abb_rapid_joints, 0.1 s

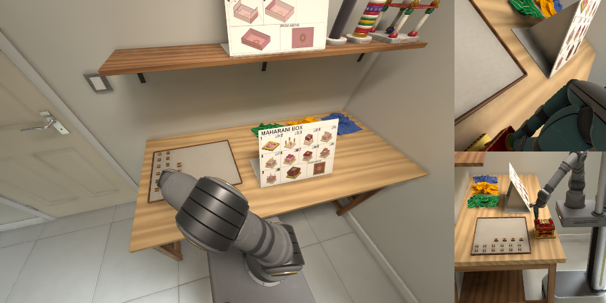R joints -81 28 -39 116 -15 64 132, 340 162 97, 0 0 -100, 18 -98 0, 0, tips 10 31 104, 16 38 104, 6 36 58. Torso joints 545. Base. Camera 14 140 715, 65 -15 -75, -23 -97 0
MoveAbsJ [-81.1,28.2,-38.8,115.6,-15.1,63.7,131.6], vmax, fine, tool0;
g_MoveTo 0.0;
Set_thumb [9.6,31.1,104.4];
Set_index [15.6,38.2,103.9];
Set_middle [5.5,36.4,57.9];
Set_torso [545.0];
Set_base [0.0,0.0,0.0];

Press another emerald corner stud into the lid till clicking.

MoveAbsJ [-81.4,27.7,-38.8,115.7,-15.1,64.1,131.6], vmax, fine, tool0;
g_MoveTo 0.5;
Set_thumb [13.1,42.2,101.5];
Set_index [15.8,33.2,101.3];
Set_middle [5.5,36.4,56.6];
Set_torso [543.8];
Set_base [0.0,0.2,0.0];
